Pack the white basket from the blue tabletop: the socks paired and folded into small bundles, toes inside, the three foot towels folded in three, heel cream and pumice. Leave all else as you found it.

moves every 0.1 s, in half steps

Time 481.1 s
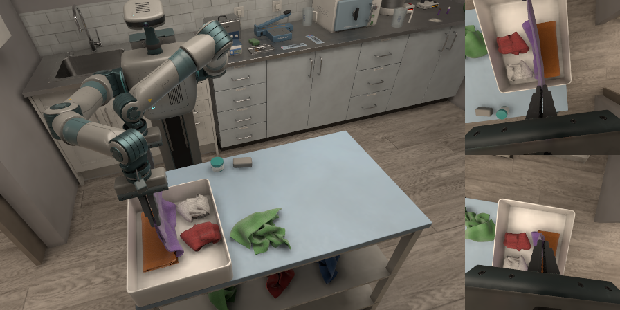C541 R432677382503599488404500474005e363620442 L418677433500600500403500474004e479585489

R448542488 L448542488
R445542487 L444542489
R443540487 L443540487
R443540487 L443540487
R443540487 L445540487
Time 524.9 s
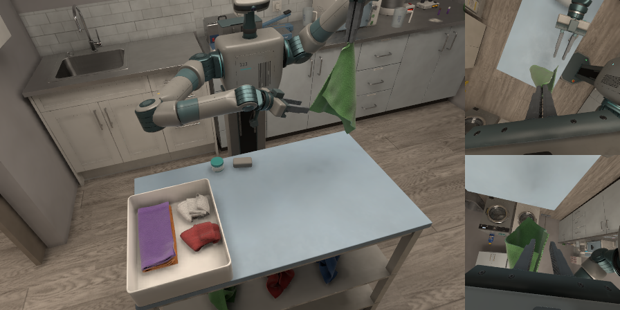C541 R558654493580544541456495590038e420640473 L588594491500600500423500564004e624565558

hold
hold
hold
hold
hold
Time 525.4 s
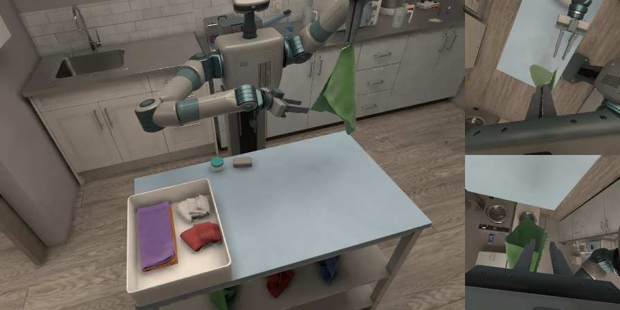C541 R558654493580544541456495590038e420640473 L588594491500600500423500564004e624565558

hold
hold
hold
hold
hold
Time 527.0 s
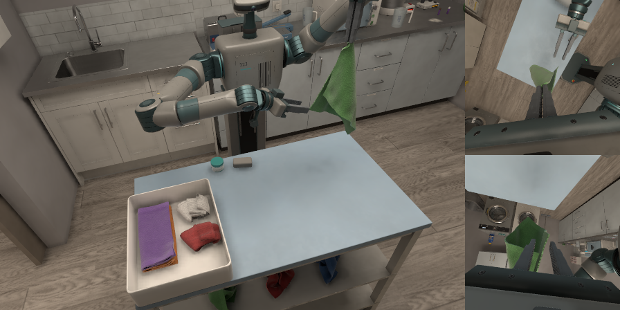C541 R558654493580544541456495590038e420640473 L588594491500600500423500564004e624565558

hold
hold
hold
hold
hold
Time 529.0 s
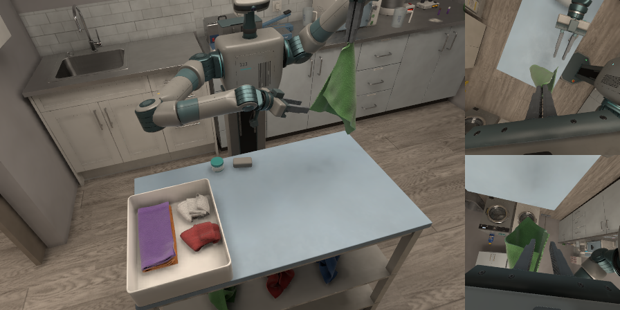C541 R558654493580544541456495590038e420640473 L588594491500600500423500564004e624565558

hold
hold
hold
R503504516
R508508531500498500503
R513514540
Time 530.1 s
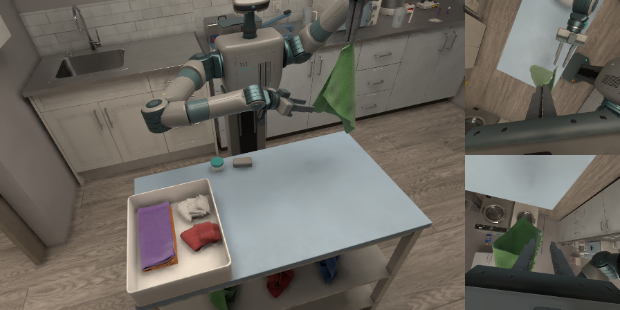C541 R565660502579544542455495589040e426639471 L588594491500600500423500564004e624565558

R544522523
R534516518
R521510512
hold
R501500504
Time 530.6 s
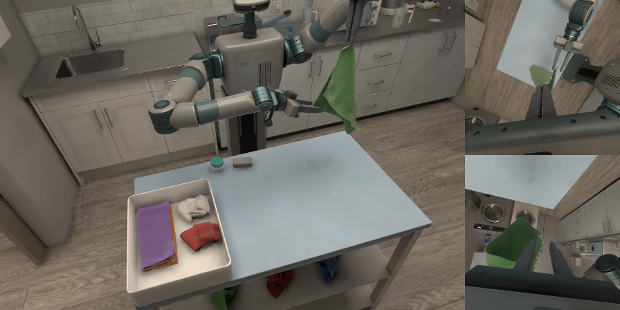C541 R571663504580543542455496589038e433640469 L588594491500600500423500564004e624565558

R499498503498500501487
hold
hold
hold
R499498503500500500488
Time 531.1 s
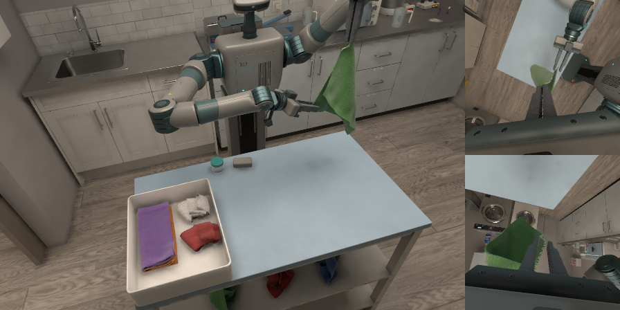C541 R571663504580544542455496589013e433639469 L588594491500600500423500564004e624565558

hold
R499498503500500500487
hold
hold
hold
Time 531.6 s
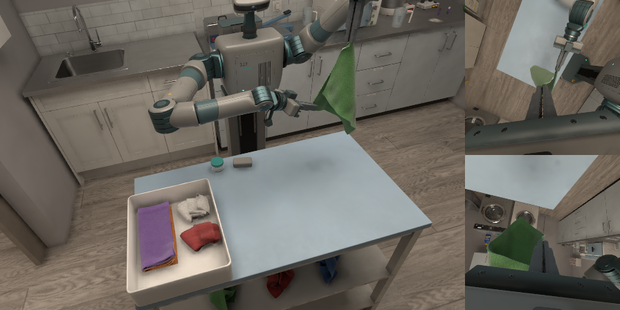C541 R571663504580544542455496589003e433639469 L588594491500600500423500564004e624565558

hold
hold
hold
hold
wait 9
R496498501 L501498504499498498500
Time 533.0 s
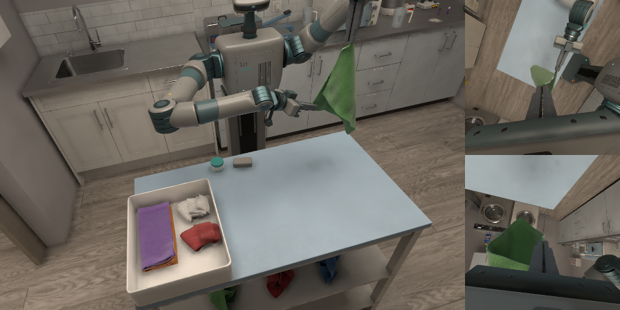C541 R571663504580544542455496589003e433639469 L588594491500600500423500564004e624565558

R487496500499502504500 L504500505497486499500e503494503
R478494499497504509500 L510500505498472501500
R470490497494506513500 L513502506498462501500
R466490499492506515500 L515504508500456500500
R465490495492506515500 L516506509500456500500e502494512
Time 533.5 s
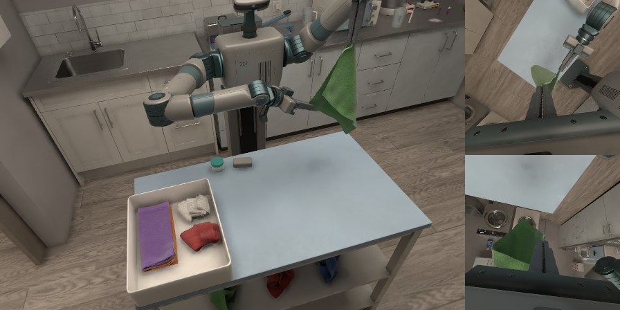C541 R566662504578550538458496591003e430633470 L591595491500600500411500546004e625564560

R465488495495504516500 L515506508500454500500e503492514
R463488496495504516500 L515506508500454500500e503492514
R463488496493504517500 L515508508500454500500e504496511
R464488493493504517500 L515510508500456500500e504498511
R464488493493506517500 L515510508500456500500
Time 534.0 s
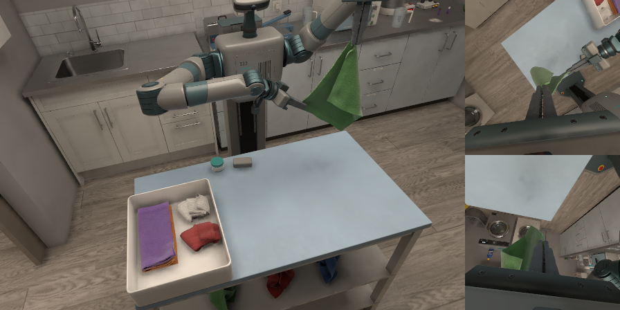C541 R559659502572561534461495592003e426623473 L594597492500600500401500515004e626563564

R463486491493506517500 L513510508500456500500
R461486492491506518500 L514512510500456500500
R459486491492504520500 L513516513500456500500
R459484491492504520500 L514518516502456499500
R460482488492504520500e491454518 L513522519503456501500e508498516
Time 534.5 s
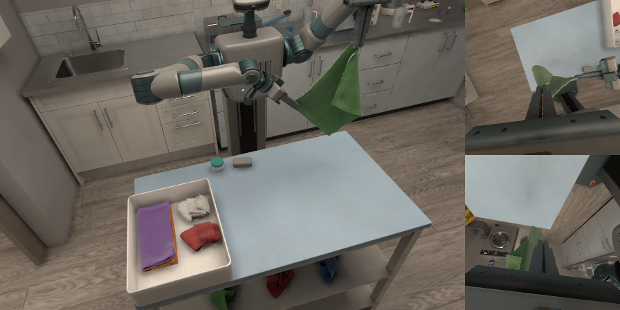C541 R551657500565571528465495594003e423615476 L597600494500600500401500484004e628562567

R460482488492504520500 L511524520504456501500e508498516
R460484488492504520500 L509526520505456503500e508498516
R460484488490504520500 L507526521505456503500e511502515
R460486488490504520500 L507530521505456503500e520510510
R462486487492504520500 L505532522503456503500e527518506
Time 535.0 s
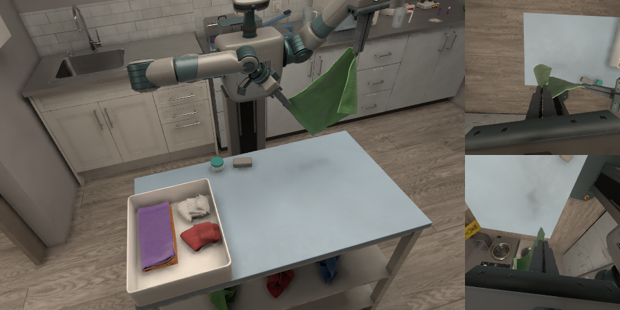C541 R543654497555581521468497595003e421605480 L599606498498600503411500454004e630562571

R462488487492504520500 L504534520503458503500e528520503
R464490487492504520500 L504536520503458503500e530524503
R466490486492504522500 L502540518503456503500e534528499
R466490488492502522500 L500544519503456503500e533528504
R468490487492502522500 L500546519503456503500e535530503
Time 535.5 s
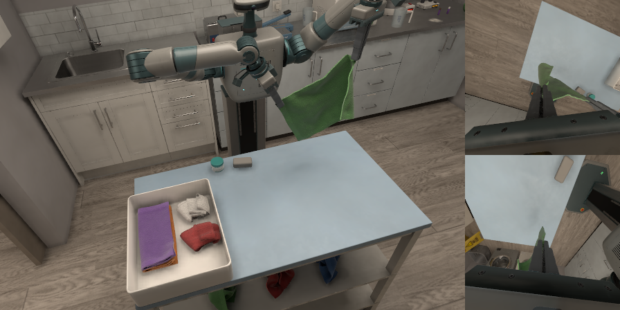C541 R535652494543589516470497595003e422599483 L600615501495600505430500429004e637567573

R468490487492502520500 L500550519504456505500e537532503
R468492487492502520500 L498552520504456505500e535530505
R468492487492502520500 L498554520504456505500e533526510
R472494491494502519500 L497554518502456506500e533528510
R474494492494502519500 L497554516502456506500e536536507
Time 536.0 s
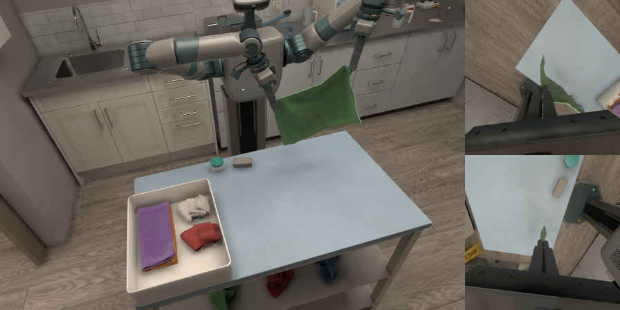C541 R529650491530595511472498596003e424593485 L600626505490599505455500411004e644572576

R477496493494502519500 L496554514502456506500e534536506
R477500495492502520500 L496554512501458504500e533538504
R479502494492502520500 L496554512501456504500e533540504
R480502496492502520500 L494556513501456504500
R480504496494502519500 L493556511499456504500
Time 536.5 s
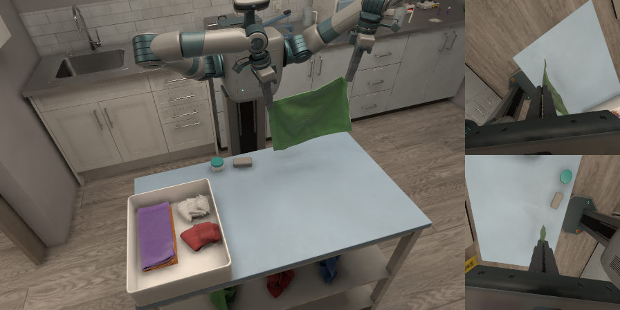C541 R525651490517598506473499596003e428588487 L599638507486599502485500401004e652580578

R482508497494502519500 L493558511499456504500
R482510497494502519500 L493558511499458504500e525528511
R485512499494502519500 L494560508499456504500e529538505
R487512498493502517500 L494560508499456504500e527536504
R489514497493502517500 L494558506499458504500
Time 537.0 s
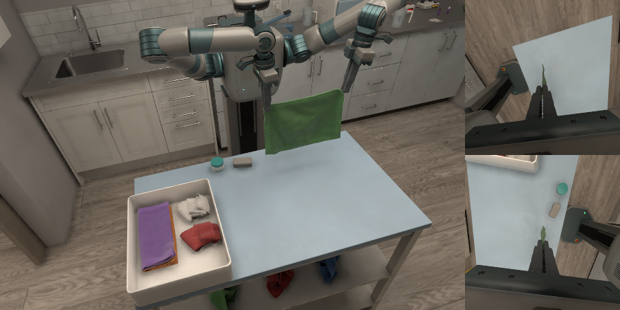C541 R523653489504600502474499597003e434584487 L598650508484599497516500401004e657586580

L494540506499470503500
L493520504
R494500502
hold
hold
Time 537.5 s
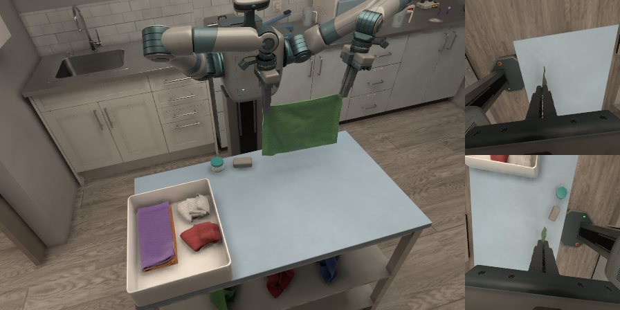C541 R522654489500600500474500597003e437583488 L598655509483598495526499403004e658588582

hold
hold
hold
L498498501
hold
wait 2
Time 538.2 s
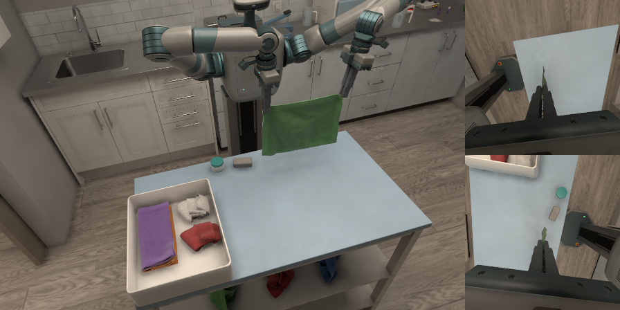C541 R522654489500600500474500597003e437583488 L598655508483598495526499403004e658588581

L498498501
R496508508 L496506506
R492528515498500501500 L493520517
R492546520 L493534523502500499500
R492556520 L495542523
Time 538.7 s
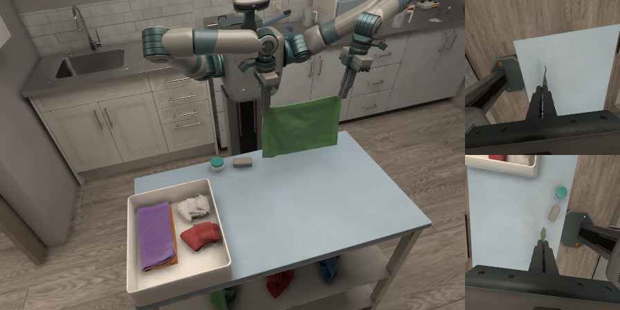C541 R521658490500600500474500597003e436584487 L597657510483599495526499403004e659589582

R495556510 L497546511
R497556499e509524482 L500550500
R502554487500500500500e511526482 L501552489
R505554477e513528481 L503552478
R507552470500500500500 L507554470
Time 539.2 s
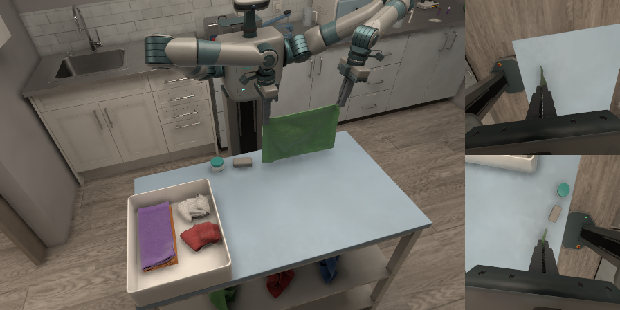C541 R521670489499600500474500596003e438589484 L598668510483599496526500403004e661593579

R507552464 L509552463
R508552460502502499500 L510552461502500499500
R510552454 L510552454503500501500e492516452
R511552450504500501500 L511552450504500501500
R512552448505500503500 L514552447504500501500
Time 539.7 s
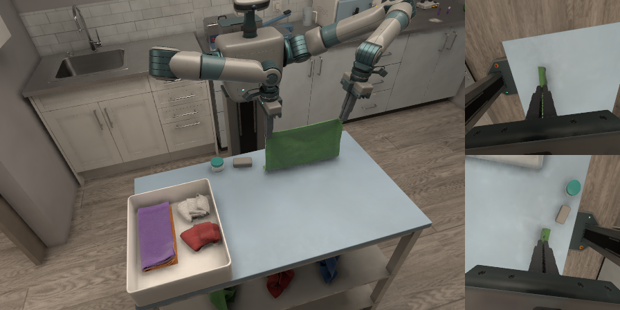C541 R524681481499600502474498597003e441597479 L600679501483599498526502403004e660597571

R513552445505500503500 L515552444504500501500
R515550442505500503500 L516550442505500503500e492542437
R515550442506500500500 L516550440507502502500e495556434
R514548441506500500500 L516550440507502502500e491554434
R514550441506502500500 L514552441507502502500e485544435
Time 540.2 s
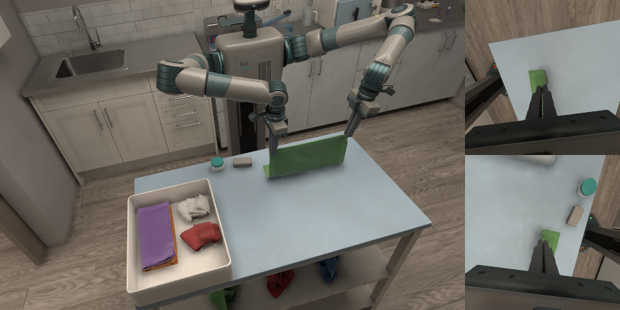C541 R527692469498600507474493596003e445607474 L604690489482598503525507403004e658605559

R513548443505502503500 L513550443
R512548448505502503500 L513548445504500501500
R511546450505500503500 L515546449504500501500
R511546452504500501500 L513546449504500501500
R511544452504500501500 L513546451504500501500
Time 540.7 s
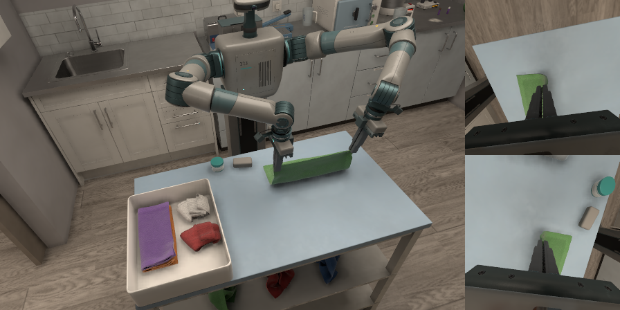C541 R530702457496599511474488596003e452616471 L607701477480598507524512404004e654612547

R511544452504500501500 L511546452504502501500
R512544454504500501500 L511546452504500501500
R512544454504500501500e542542492 L511546452504500501500
R510544454504500501500 L512546454504500501500
R510542454504500501500 L512544454
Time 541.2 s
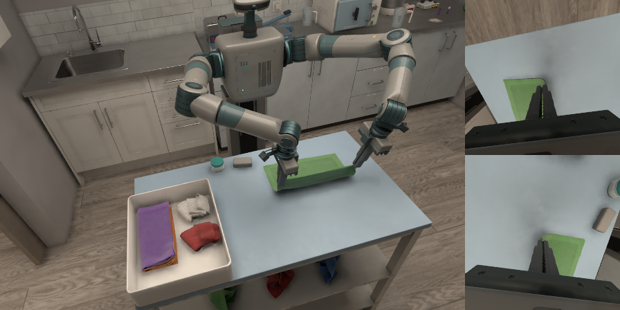C541 R533711447496599515474484595003e458624469 L609711467479597511524516404004e649620537

R511542456 L512544454503502501500e463542447
R511540456504500501500 L512542454503502501500
R509540457 L512542454504500501500
R509540457505502503500 L513542456504500501500
R509540459 L511542456
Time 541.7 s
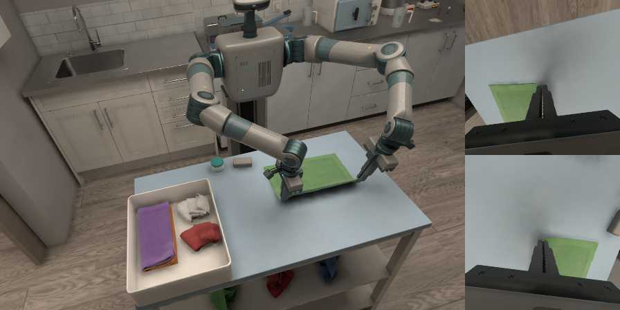C541 R535720438495598518474481595003e467633468 L612720457478597515523519405004e642629528

R508532468503500501500 L507534464502500499500
R504520480 L504522480502500499500
R500508494500500500500
hold
hold
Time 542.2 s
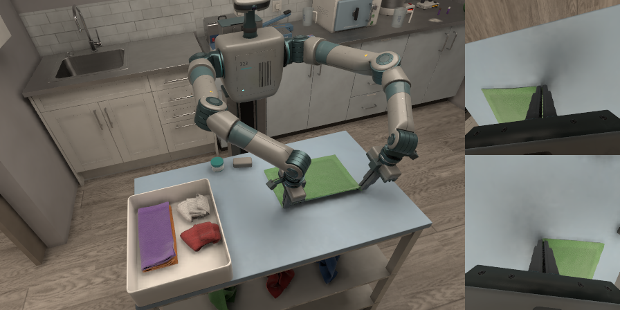C541 R536725433494598520475480595003e472638468 L613725452478596516522521405004e638634523

hold
R498498501
hold
hold
R501496502502500499510 L500496500500500500509
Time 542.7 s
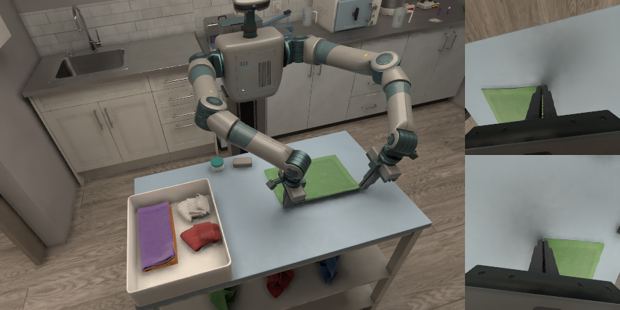C541 R536725433494598520475480595003e472638468 L613725452478596516522521405004e638634523

R502496499502500499523 L499496498500500500522
R504496499 L499494498
R503492497 L499490496497502499500
R501474496497500499500 L501472496496500499500
R500454494493498498504 L499452492493500498504
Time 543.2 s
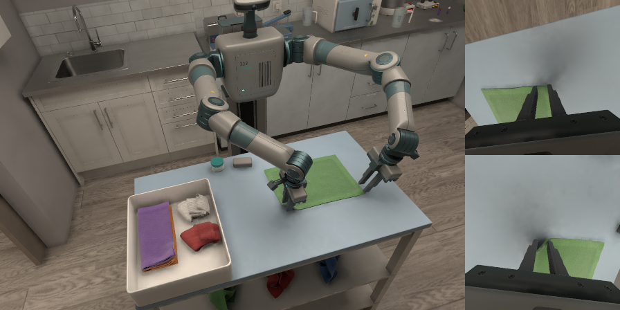C541 R537724432495598520475479594026e474638469 L614723451478596515522520405026e637633523

R501432491489500497500 L501432491491498497500e504462511
R501424491488500496500 L499424492488498496500e504452513
R500430494489500497500 L501432497489498497500
R498444494491498497504 L498446501491500497504
R501456496493494498500 L497460505493504498500
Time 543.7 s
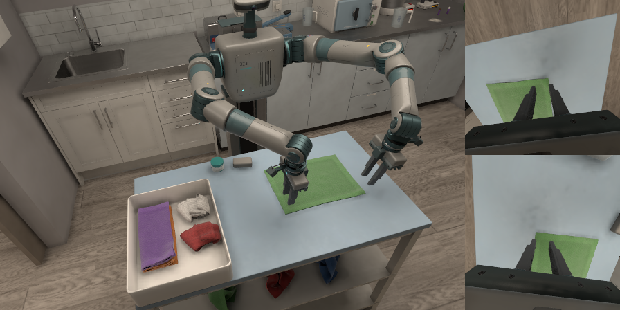C541 R538710430496599513474487596034e470629469 L614711449480598508523512404034e640624527

R501464496493492498500 L496466506493506498500
R499466498493490498500 L497470509493510498500
R499466498493488498503 L496470514492512496503
R499468498493484498500 L495470516494516496500
R499468498495480497500 L493474517494518496500
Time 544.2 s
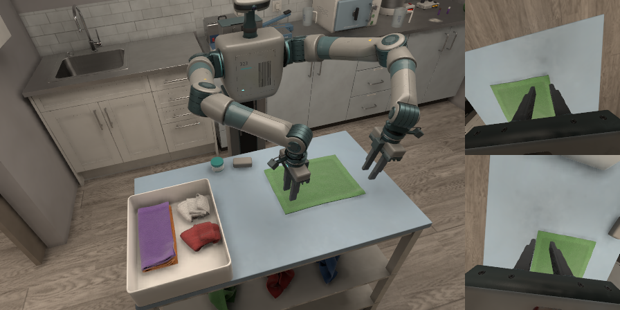C541 R538704429497600508467492594037e468624470 L614704451483598504517507402037e643620531

R500472500495478497500 L494476519495520497500
R499474498494476496503 L492476522495522497503
R502476499494474496500 L492478526495526497500
R502476499495470497500 L491480530494528496500e506482513
R503478501495468497500 L490482533494532496500
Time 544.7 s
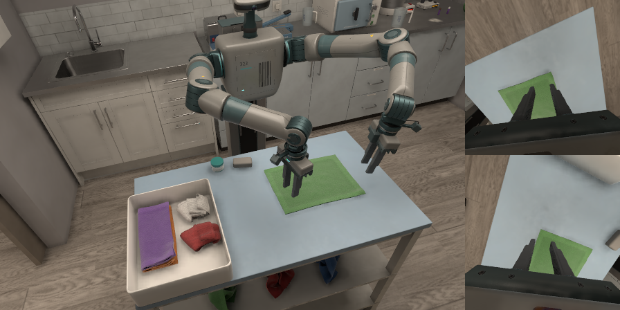C541 R539699428498600504450496587040e466621470 L613700455485599503500503400040e645616534

R501480502497466497504e504494501 L489484535496534495504
R501482502497464497500e503494501 L487486538497536497500
R500484500497462497500 L488486540497538497500
R500488500497460499500 L487488544497540497500
R503488501499458498503 L487490549497542497503
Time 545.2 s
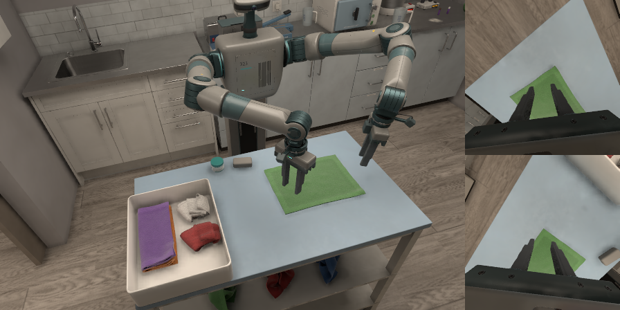C541 R539695428499600501430499571044e466619470 L611698463489599503475500403044e648613539

R503492501499454498500 L484492552498546494500
R501494502499456498500 L484494552498544494500
R499498503500468500500 L487496538499532496500
R499498503500482500500
R499498503 L497498509500506500500
